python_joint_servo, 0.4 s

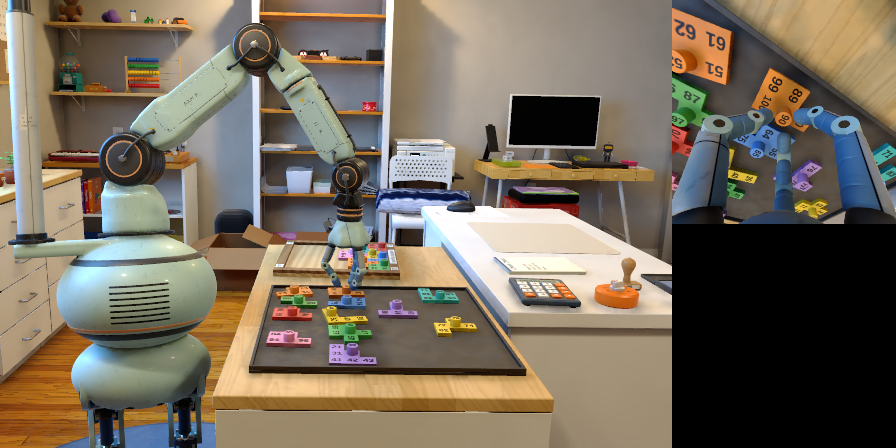R joints 109 46 106 18 34 -21, -206 -463 763, 0 1 -100, -24 -97 -1, 28, tips 0 -23 145, 19 11 145, -19 11 145. Torso joints 190. Base. Camera -1521 -6 1197, 93 -30 -21, -30 -95 2
arm.servo_j([1.905, 0.798, 1.849, 0.317, 0.590, -0.363])
arm.gripper.move(0.028)
arm.move_thumb(0.000, -0.023, 0.145)
arm.move_index(0.019, 0.011, 0.145)
arm.move_middle(-0.019, 0.011, 0.145)
torso.move(0.190)
base.move(0.000, 0.000, 0.000)

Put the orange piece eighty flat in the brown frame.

arm.servo_j([1.901, 0.823, 1.847, 0.331, 0.565, -0.375])
arm.gripper.move(0.019)
arm.move_thumb(0.000, -0.018, 0.147)
arm.move_index(0.015, 0.009, 0.147)
arm.move_middle(-0.015, 0.008, 0.147)
